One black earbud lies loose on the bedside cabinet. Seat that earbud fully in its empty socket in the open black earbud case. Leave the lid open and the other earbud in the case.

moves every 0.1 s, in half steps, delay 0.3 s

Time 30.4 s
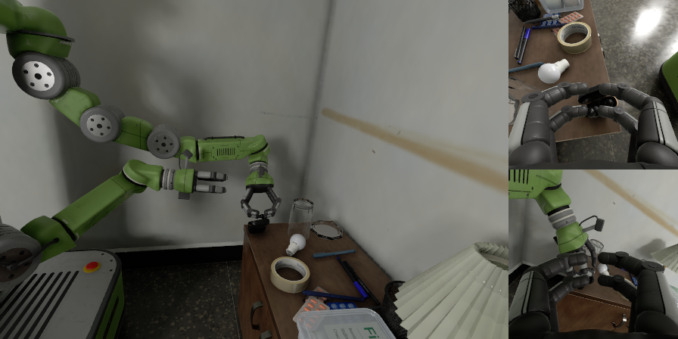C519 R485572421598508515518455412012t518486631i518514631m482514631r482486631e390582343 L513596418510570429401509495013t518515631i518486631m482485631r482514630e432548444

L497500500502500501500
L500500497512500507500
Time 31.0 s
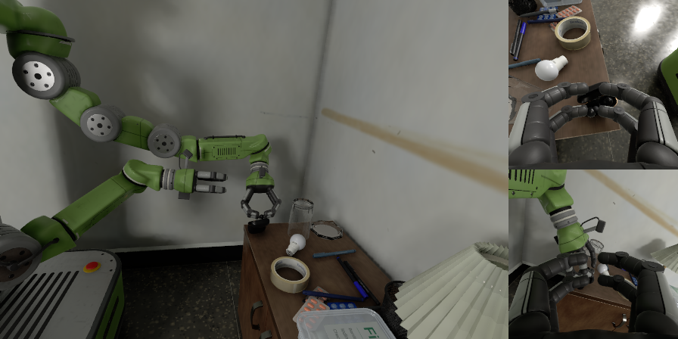C519 R485572421598508515517455412012t518486631i518514631m482514631r482486631e390582343 L513597418508574433400507496013t518515631i518486631m482485631r482514630e432547443

L499500494514500505500
hold
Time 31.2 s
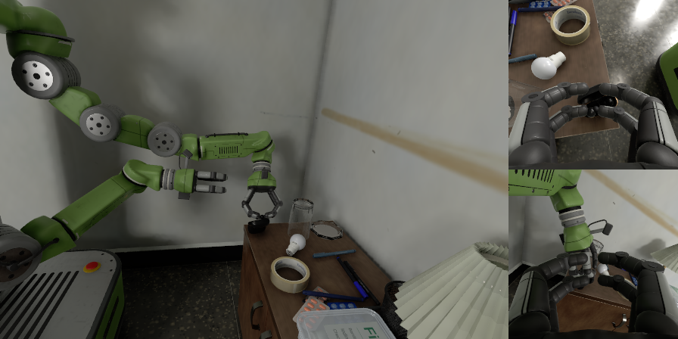C519 R485572421598508515517455412012t518486631i518514631m482514631r482486631e390582343 L513597417505580441400503496013t518515631i518486631m482485631r482514630e434546440

L498498499
Lm500507497
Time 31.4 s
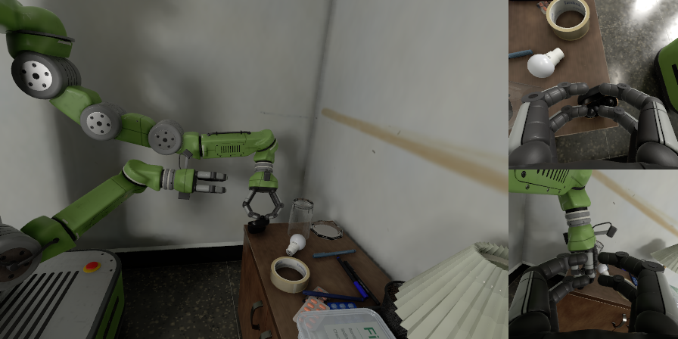C519 R485572421598508515517455412012t518486631i518514631m482514631r482486631e390582343 L513598417503584446400500496013t518515631i518486631m482485631r482514630e436543438

hold
hold
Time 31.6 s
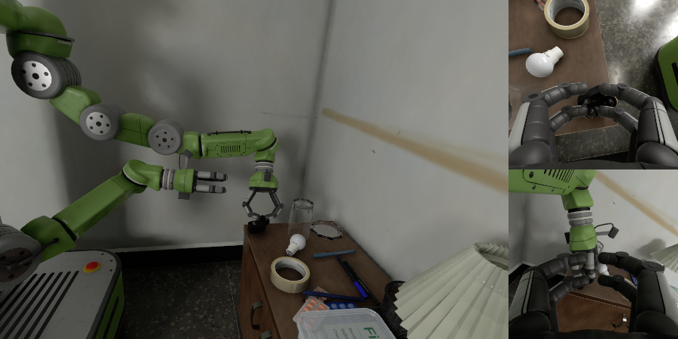C519 R485572421598508515517455412012t518486631i518514631m482514631r482486631e390582343 L513598417502585447400500496013t518515631i518486631m482485631r482514630e436543438

Lt500505500i500494500m500500498r500499498
Lt500506499m500499498r500501498
Lm500498498r500502498
Lt500502500m500497499r500502499
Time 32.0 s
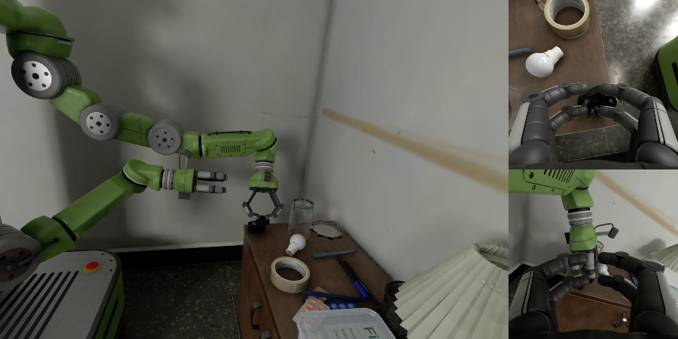C519 R485572421598508515517455412012t518486631i518514631m482514631r482486631e390582343 L513598417502585447400500496013t518515631i518486631m482486631r482515631e436543438

Lm500497500r500503500
Lm500497501r500503501
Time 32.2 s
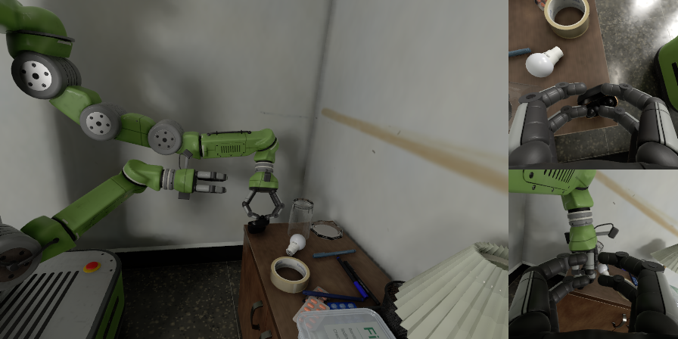C519 R485572421598508515517455412012t518486631i518514631m482514631r482486631e390582343 L513598417502585447400500496020t518519631i518482631m482484630r482515630e436543438

Lm500498502r500503502
hold
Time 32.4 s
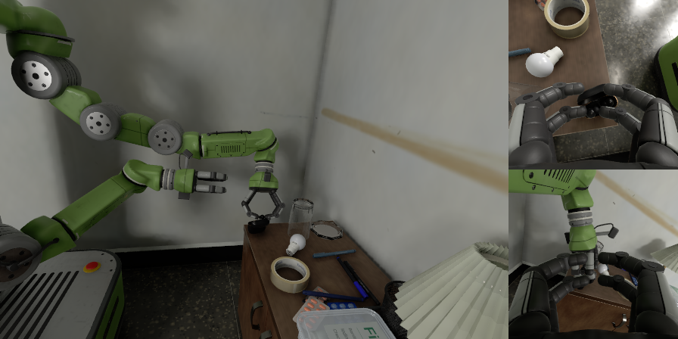C519 R485572421598508515517455412012t518486631i518514631m482514631r482486631e390582343 L513598417502585447400500496024t518521630i518480631m482483629r482517629e436543438

Lm500499501
hold
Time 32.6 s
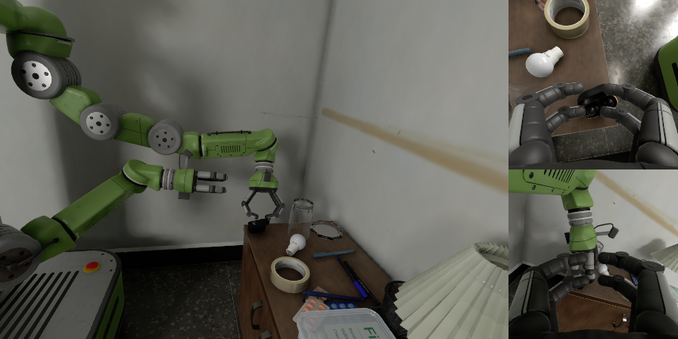C519 R485572421598508515517455412012t518486631i518514631m482514631r482486631e390582343 L513598417502585447400500496025t518521631i518480631m482481629r482518629e436543438

hold
L498494499t500498500i500501500m500501500r500499500
L498490499500498500500t500496498i500504498m500504498r500495498
Re500498500 L498492499497494500500t500497500i500502500m500502500r500498500e493514502
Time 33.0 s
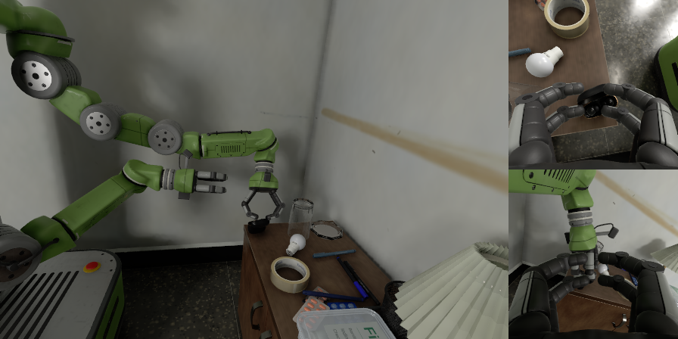C519 R485572421598508515517455412012t518486631i518514631m482514631r482486631e390582343 L513598417502585447400500496025t518521631i518480631m482480631r482520631e436543438

L497496500494488498500t500499499i500502499m500502499r500498499
L494498501490482497500t500498499i500504498m500504498r500496498
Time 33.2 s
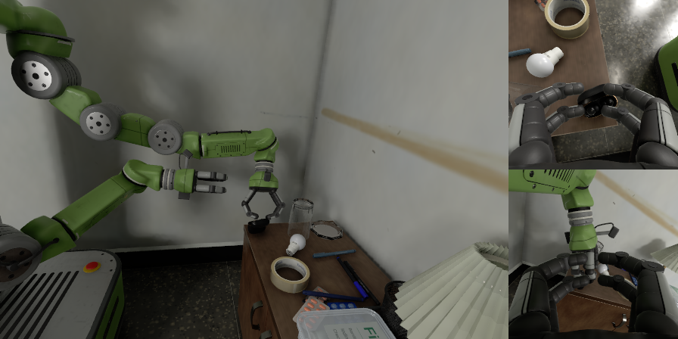C519 R485572421598508515518455412012t518486631i518514631m482514631r482486631e390582343 L513597417502585447400500496023t518520631i518480631m482480631r482520631e436543438

L494496501485476497500t500501500i500501500m500501500r500499500
L493496500485474497500t500499499i500503499m500503499r500497499
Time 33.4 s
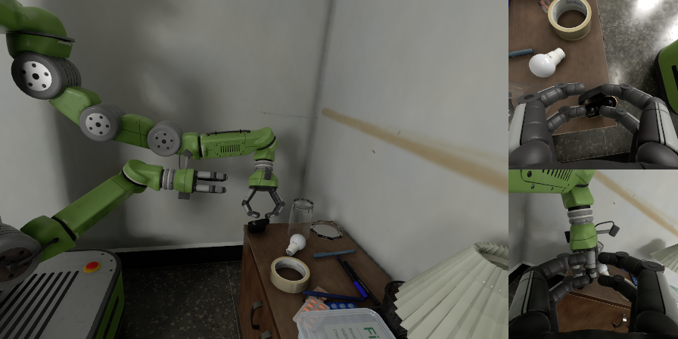C519 R485572420598508515517455412012t518486631i518514631m482514631r482486631e390582343 L513597417504584446400500493019t518517630i518482630m482482630r482517630e435544438

L494494498485474497500t500500501i500499502m500499502r500502502
L494494498484474495500
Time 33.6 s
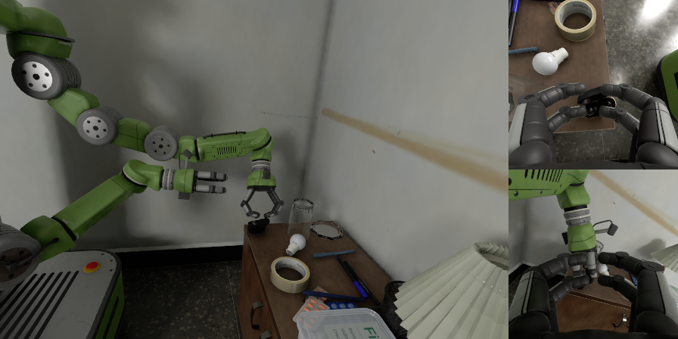C519 R485572421598508515518455412012t518486631i518514631m482514631r482486631e390582343 L513597417509582443401501485016t518517629i518484629m482484629r482516629e432548438

L494496501485476497500
L496498499488480496500
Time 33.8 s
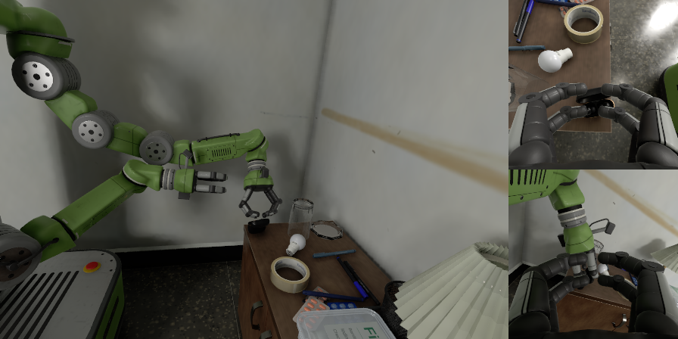C519 R485572421598508515518455412012t518486631i518514631m482514631r482486631e390582343 L513596417516579440403501475016t518517629i518485629m482485629r482515629e428553439

L497498498491486496500m500499500
L498500499494492498500
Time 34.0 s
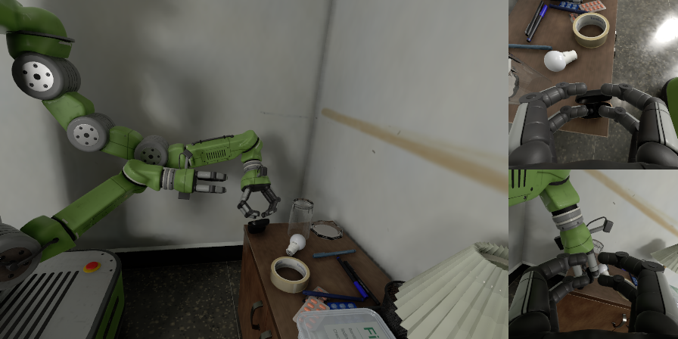C519 R485572421598508515518455412012t518486631i518514631m482514631r482486631e390582343 L512596417523575438406501466017t518517630i518484630m482484630r482516631e424557439

L498500499
L498504499
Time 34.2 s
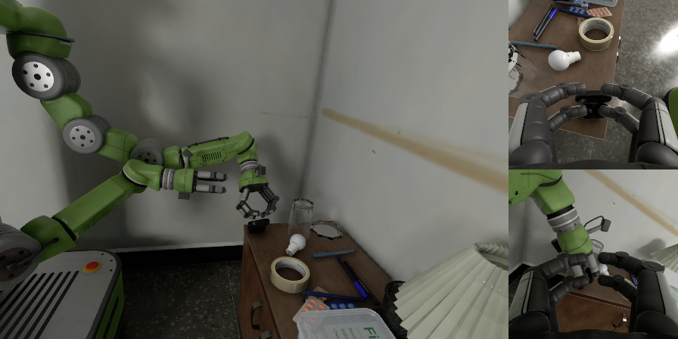C519 R485572421598508515518455412012t518486631i518514631m482514631r482486631e390582343 L512595417529572437409501459017t518517630i518484631m482484631r482517631e421560439

L498506499
L500506500
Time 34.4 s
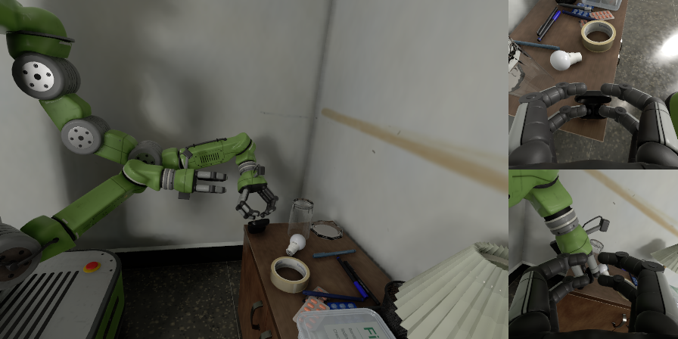C519 R485572421598508515518455412012t518486631i518514631m482514631r482486631e390582343 L512595417531570436410500457017t518517630i518484631m482483631r482517631e419562439

L500504500
L498502499
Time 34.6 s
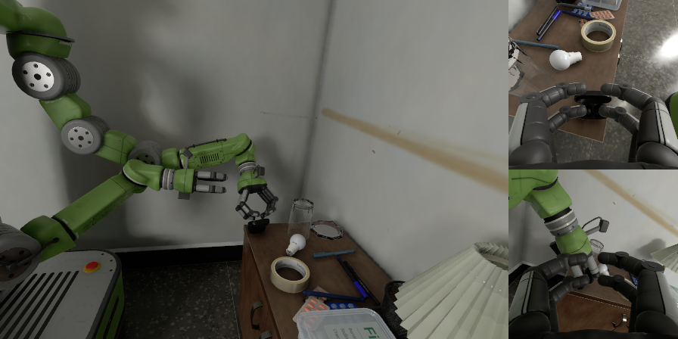C519 R485572421598508515518455412012t518486631i518514631m482514631r482486631e390582343 L512596416531570436410500457017t518517630i518484631m482483631r482517631e419562439

L498502499
hold
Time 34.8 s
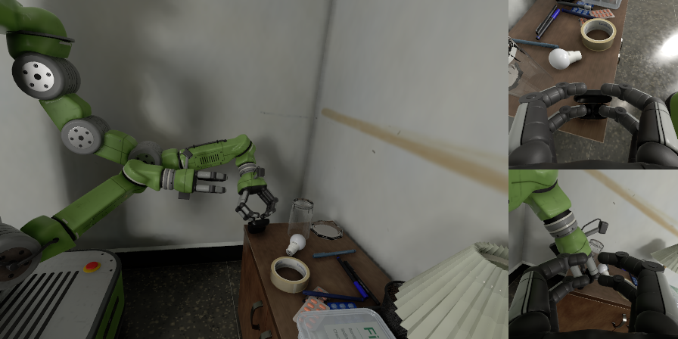C519 R485572421598508515518455412012t518486631i518514631m482514631r482486631e390582343 L512597417530570436410500457017t518517630i518484631m482483630r482517631e419562439

L498504499
hold
hold
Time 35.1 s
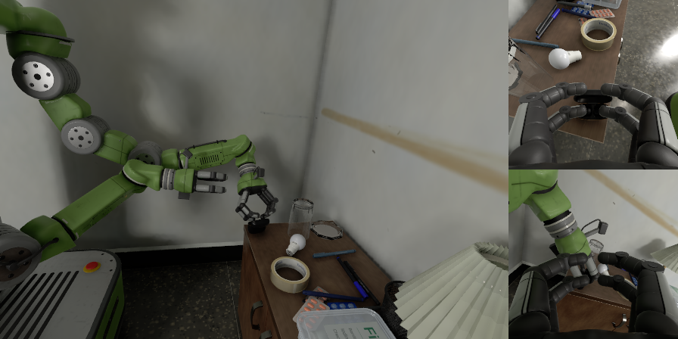C519 R485572421598508515517455412012t518486631i518514631m482514631r482486631e390582343 L512597416531570436410500457017t518517630i518484631m482483630r482517630e419562439

L498500499t500506500i500494500m500494500r500507500
L498494499i500493500m500492500r500508500
L497482500m500492501r500509501
L499468502m500496500r500504500
L501454498i500499500m500500501r500500501
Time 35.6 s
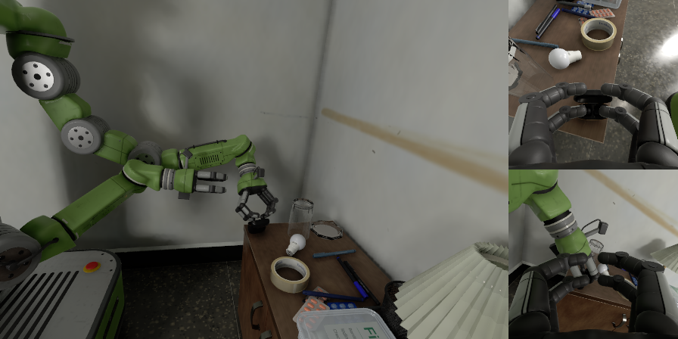C519 R485572421598508515517455412012t518486631i518514631m482514631r482486631e390582343 L512597416531570436410500457019t518518630i518483631m482482630r482517630e419562439

L502444494m500502500r500498500
L503444490
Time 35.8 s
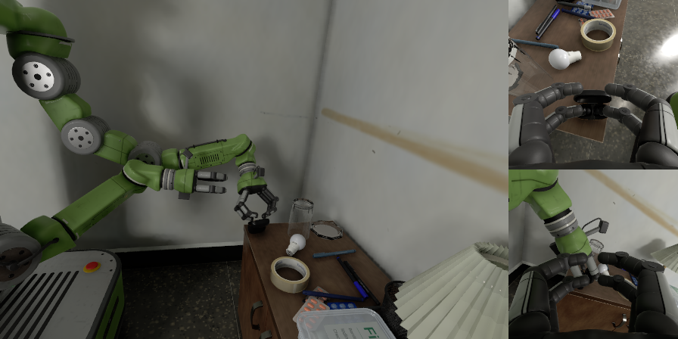C519 R485572421598508515518455412012t518486631i518514631m482514631r482486631e390582343 L512596417530570436410500457028t518522630i518478631m482476630r482524630e419562439

L504450488
L502470491
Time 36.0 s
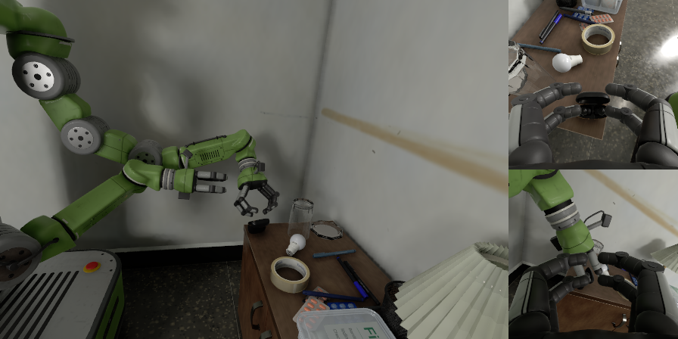C519 R485572421598508515517455412012t518486631i518514631m482514631r482486631e390582343 L512591417531570436410500457030t518523630i518477631m482475631r482525631e419561439

hold
hold
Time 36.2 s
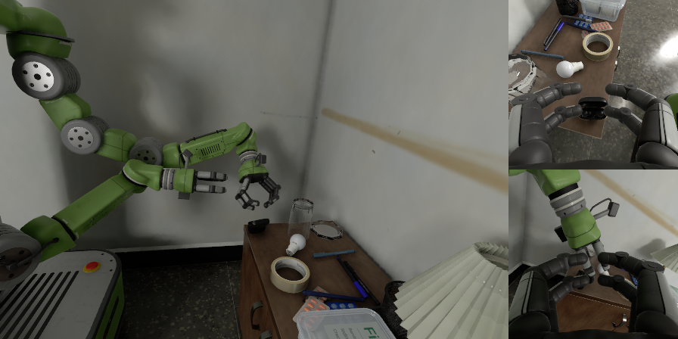C519 R485572421598508515517455412012t518486631i518514631m482514631r482486631e390582343 L513584415531570436410500457030t518523630i518477631m482477631r482523631e421558439

hold
hold
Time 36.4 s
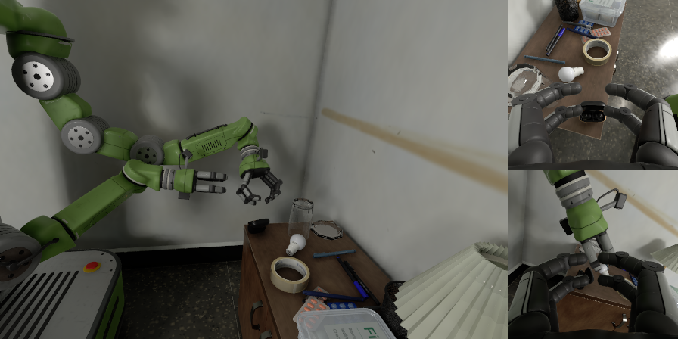C519 R485572421598508515517455412012t518486631i518514631m482514631r482486631e390582343 L513582415531571436410500457030t518523630i518477631m482477631r482523631e421557439

hold
hold
